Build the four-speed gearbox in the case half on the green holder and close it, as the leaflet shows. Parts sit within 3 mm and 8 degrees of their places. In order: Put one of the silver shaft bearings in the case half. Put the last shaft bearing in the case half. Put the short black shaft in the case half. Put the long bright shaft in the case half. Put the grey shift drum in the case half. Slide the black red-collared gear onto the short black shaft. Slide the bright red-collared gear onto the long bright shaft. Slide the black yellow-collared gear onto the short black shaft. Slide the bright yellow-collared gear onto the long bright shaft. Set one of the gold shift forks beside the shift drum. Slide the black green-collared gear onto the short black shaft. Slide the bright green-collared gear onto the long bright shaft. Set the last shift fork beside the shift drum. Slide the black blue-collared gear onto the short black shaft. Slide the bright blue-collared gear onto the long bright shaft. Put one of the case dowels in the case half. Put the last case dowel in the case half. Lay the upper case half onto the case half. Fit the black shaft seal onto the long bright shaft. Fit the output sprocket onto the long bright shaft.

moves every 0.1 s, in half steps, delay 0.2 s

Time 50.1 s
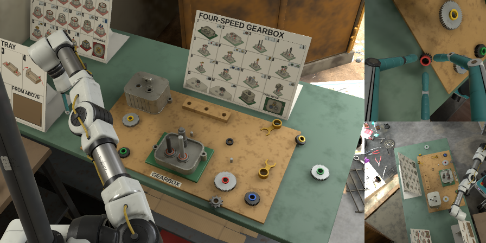C550 R398780496542588479502476403038t500475700i522513699m478513699e419718437

hold
hold
Rt500499500
hold
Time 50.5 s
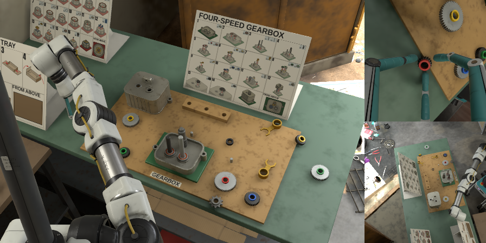C550 R400783495545587479503474403038t500475699i522513699m478513699e420719437

hold
Rt500504500i496498500m504498500
hold
Rm503498500
R501498496t500504500i497498500m503498500
Ri497498500m503498500
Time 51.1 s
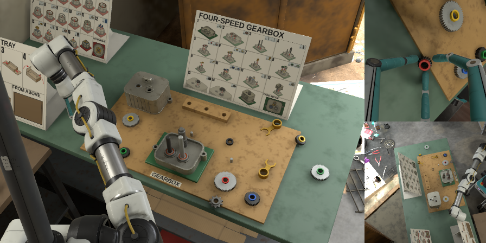C550 R400783495545587479503474403031t500479699i519511699m481512699e420719437

Rt500504500i497498500m503498500
Rt500504500i497498500m503498500
Rt500499500i501500500m499500500
Rt500506498i492495497m508495497
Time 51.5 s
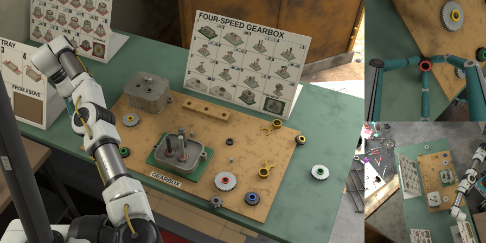C550 R400784495545587479503474403023t500483699i516509699m484510700e420719437

Rt500513495i483490493m517490493
Rt500519493i476486490m524486490
Ri478487491
R504488493
R506474489i478488491
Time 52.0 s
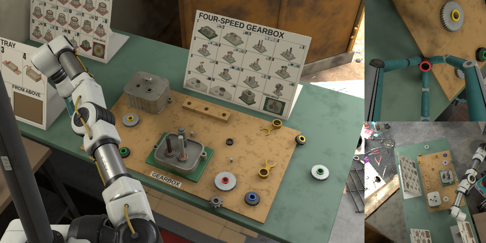C550 R400784495545587479503474403020t500484698i514508698m485509699e420719437

R518462484500498503500m523485490
R534460474499496504500
R548460467499496507500
R557460459500494510500e626428513
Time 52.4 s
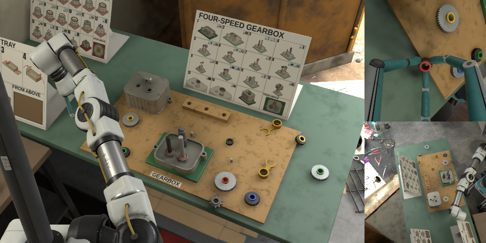C550 R401780494545587479504474403020t500485698i514508698m485509699e423716438

R573456449500488516500
R591452437501484521500
R603450429501480527500
R608448426503478528500
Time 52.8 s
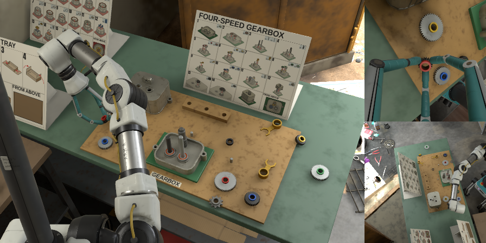C550 R411774488541589482511475404020t500485698i514508698m485509699e445702441

R608448426503478528500
R608448426503478528500
R608450426502476525500
R608450426502476525500
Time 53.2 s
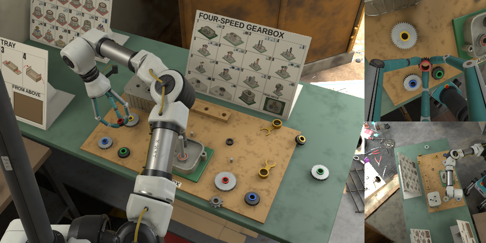C550 R427767478530595487524480405020t500485698i514508698m485509699e479691436

R608448426505476525500
R609448427505476525500e651514396
R609448427507476524500e643520387
R607452427508476522500e628532385
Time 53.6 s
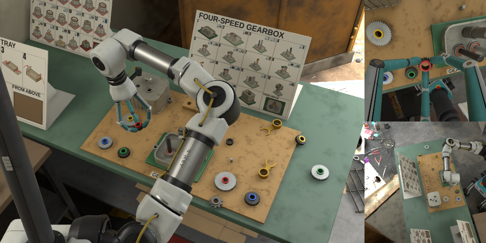C550 R446758465515599494542488410020t500485698i514508698m485509699e507690423

R596458434506482518500e607532392
R581468445504486514500e579530410
R556488461e552528440
R532506477
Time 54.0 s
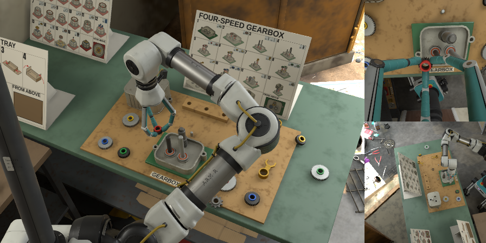C550 R463751454502600500553499415020t500485698i514508698m485509699e530694404

R513510487
hold
hold
hold
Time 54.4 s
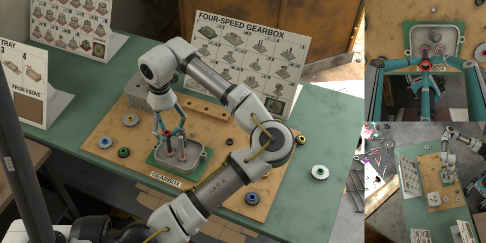C550 R469751451500600500556500417020t500485698i514508698m485509699e537697396

hold
Rt500516495m522484490
hold
R496498502
hold
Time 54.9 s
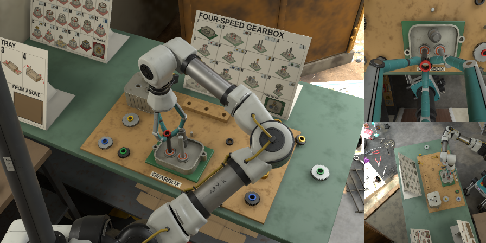C550 R469752451500600500555500417020t500484698i513508698m485509699e537697396

hold
hold
R498498499i480488491m524486490
R500504500
R500512503
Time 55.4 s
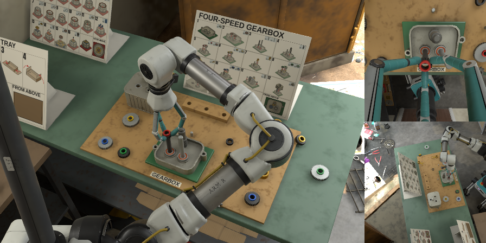C550 R469752451500600500555500417020t500484698i513508698m484508699e537697397

R500520500
R498526499
R498542499
R498560499
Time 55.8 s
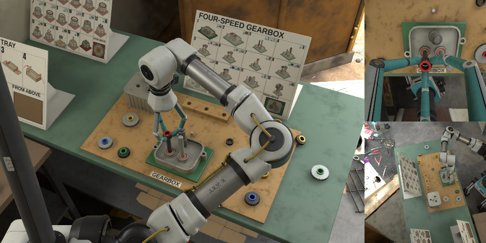C550 R469754452500600500556500417020t500484698i513508698m485509699e537698397

R498574499
R498576499
R498566499e508526499
R497550497e505514497
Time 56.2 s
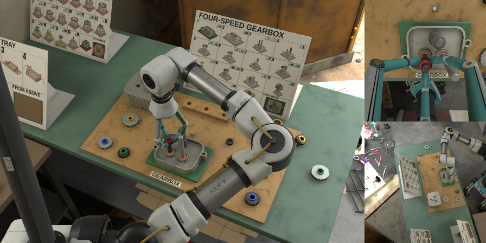C550 R469761452500600500555500417020t500484698i513508698m485509699e538702397

R498528499e507512495
R498510496e503504497
Re501504498
hold
